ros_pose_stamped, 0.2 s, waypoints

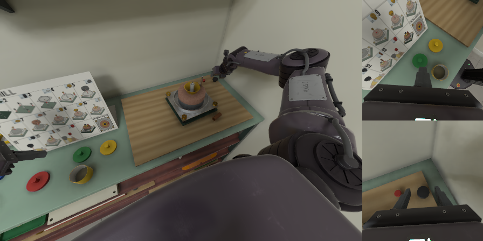R 674 -603 930, 60 -24 -77, -36 -93 0, 63. L 482 340 1017, 25 -43 -87, -87 -50 0, 0. Base. Head -27 54. Camera 120 -34 1437, 51 -27 -82, -46 -89 0
right_pose: {position: {x: 0.6737, y: -0.6026, z: 0.9298}, orientation: {x: 0.924, y: -0.173, z: 0.336, w: 0.066}}
right_gripper: {position: 0.0629}
left_pose: {position: {x: 0.4817, y: 0.3403, z: 1.0168}, orientation: {x: 0.837, y: -0.483, z: 0.225, w: 0.127}}
left_gripper: {position: 0.0000}
base: {forward: 0.0000, left: 0.0000, turn_left: 0.000}
head: {pan: -0.476, tilt: 0.951}

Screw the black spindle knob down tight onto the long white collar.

right_pose: {position: {x: 0.6741, y: -0.6026, z: 0.9096}, orientation: {x: 0.923, y: -0.179, z: 0.336, w: 0.063}}
left_pose: {position: {x: 0.4820, y: 0.3402, z: 1.0167}, orientation: {x: 0.837, y: -0.483, z: 0.225, w: 0.127}}
